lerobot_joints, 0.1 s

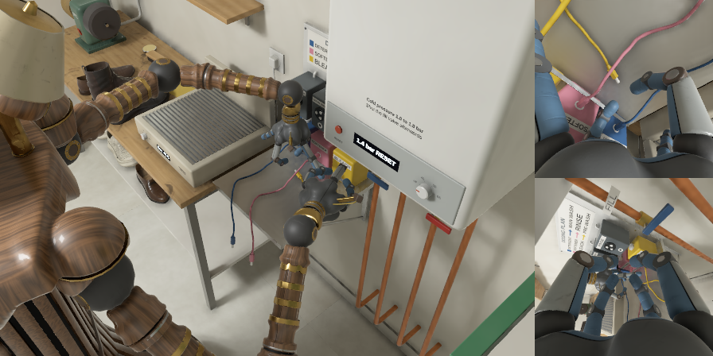R joints 61 44 -75 126 40 -49 -150, 758 -98 1113, 78 58 -24, -37 12 -92, 36, tips 0 -27 179, 27 0 179, 0 28 179, -28 0 179. L joints 37 85 -93 81 -95 86 -122, 789 219 924, 0 0 -100, -97 -24 0, 36, tips 0 28 163, 146 0 157, 0 -28 163, -145 0 159. Torso joints 308. Base. Camera 144 -917 2115, 31 64 -70, 88 -47 -4
{"right_j1.pos": 61.1, "right_j2.pos": 43.6, "right_j3.pos": -75.5, "right_j4.pos": 126.2, "right_j5.pos": 40.3, "right_j6.pos": -49.1, "right_j7.pos": -150.2, "right_grip.pos": 18, "right_thumb_x.pos": 0.0, "right_thumb_y.pos": -27.3, "right_thumb_z.pos": 178.9, "right_index_x.pos": 27.4, "right_index_y.pos": 0.3, "right_index_z.pos": 178.9, "right_middle_x.pos": 0.0, "right_middle_y.pos": 28.2, "right_middle_z.pos": 179.1, "right_ring_x.pos": -27.8, "right_ring_y.pos": 0.3, "right_ring_z.pos": 178.9, "left_j1.pos": 37.2, "left_j2.pos": 84.7, "left_j3.pos": -93.2, "left_j4.pos": 81.3, "left_j5.pos": -95.1, "left_j6.pos": 85.9, "left_j7.pos": -121.7, "left_grip.pos": 18, "left_thumb_x.pos": 0.0, "left_thumb_y.pos": 27.8, "left_thumb_z.pos": 162.6, "left_index_x.pos": 145.9, "left_index_y.pos": 0.3, "left_index_z.pos": 157.5, "left_middle_x.pos": 0.2, "left_middle_y.pos": -27.6, "left_middle_z.pos": 162.8, "left_ring_x.pos": -144.8, "left_ring_y.pos": -0.2, "left_ring_z.pos": 158.7, "t1.pos": 307.9, "forward.pos": 0.0, "left.pos": 0.0, "turn_left.pos": 0.0}

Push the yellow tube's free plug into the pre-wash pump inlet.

{"right_j1.pos": 61.1, "right_j2.pos": 43.6, "right_j3.pos": -75.4, "right_j4.pos": 126.2, "right_j5.pos": 40.3, "right_j6.pos": -49.1, "right_j7.pos": -150.1, "right_grip.pos": 18, "right_thumb_x.pos": 0.0, "right_thumb_y.pos": -28.1, "right_thumb_z.pos": 178.7, "right_index_x.pos": 27.9, "right_index_y.pos": 1.0, "right_index_z.pos": 179.0, "right_middle_x.pos": -0.5, "right_middle_y.pos": 28.1, "right_middle_z.pos": 179.3, "right_ring_x.pos": -27.8, "right_ring_y.pos": 0.3, "right_ring_z.pos": 178.9, "left_j1.pos": 36.1, "left_j2.pos": 83.4, "left_j3.pos": -94.3, "left_j4.pos": 79.7, "left_j5.pos": -96.0, "left_j6.pos": 84.5, "left_j7.pos": -122.5, "left_grip.pos": 18, "left_thumb_x.pos": 0.0, "left_thumb_y.pos": 27.3, "left_thumb_z.pos": 162.6, "left_index_x.pos": 145.9, "left_index_y.pos": 0.3, "left_index_z.pos": 157.4, "left_middle_x.pos": 0.2, "left_middle_y.pos": -28.1, "left_middle_z.pos": 162.8, "left_ring_x.pos": -146.6, "left_ring_y.pos": -0.2, "left_ring_z.pos": 157.0, "t1.pos": 307.8, "forward.pos": 0.0, "left.pos": 0.0, "turn_left.pos": 0.0}
